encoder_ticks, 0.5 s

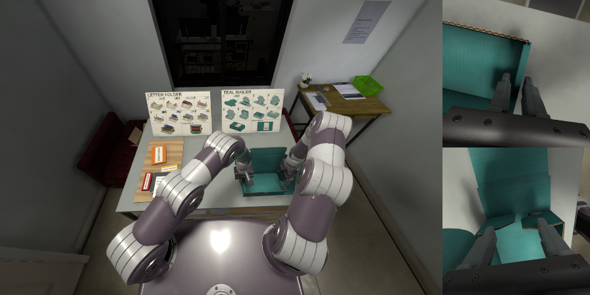R joints 26 49 23 94 0 15 -119, 406 -357 73, 0 0 -100, -100 -4 0, 69. L joints -41 68 5 78 16 30 30, 394 -140 55, -9 -10 -99, -5 99 -9, 22. Torso joints 854. Base. Camera 15 -2 872, 61 -2 -80, -4 -100 0
2343,2605,2305,3112,2051,2217,696,69,1583,2827,2105,2935,2227,2389,2385,22,854,0,0,2048

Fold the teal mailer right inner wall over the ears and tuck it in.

2344,2621,2306,3101,2046,2217,701,70,1565,2792,2083,2940,2133,2463,2488,22,853,0,0,2048
